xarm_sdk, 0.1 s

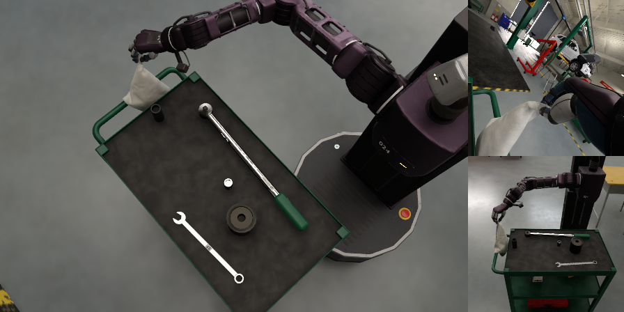R 417 -636 173, 29 -24 -93, 60 -71 37, 0, tips 12 39 102, 17 50 106, 3 47 104, -10 43 102, -23 45 92. Camera 643 3 1303, -20 -23 -95, -75 66 -1
arm.set_servo_cartesian([416.8, -636.2, 173.2, 158.2, -3.2, 41.5])
arm.set_gripper_position(0)
arm.move_thumb(12.1, 38.8, 102.1)
arm.move_index(17.2, 50.0, 105.7)
arm.move_middle(3.2, 47.1, 104.2)
arm.move_ring(-10.4, 43.2, 102.2)
arm.move_little(-22.7, 45.1, 91.8)

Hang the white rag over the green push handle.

arm.set_servo_cartesian([416.8, -630.9, 136.6, 158.7, -3.2, 39.5])
arm.move_thumb(15.3, 54.9, 94.2)
arm.move_index(16.6, 35.2, 99.8)
arm.move_middle(3.5, 43.0, 102.3)
arm.move_ring(-10.4, 43.6, 102.2)
arm.move_little(-22.6, 45.1, 91.8)
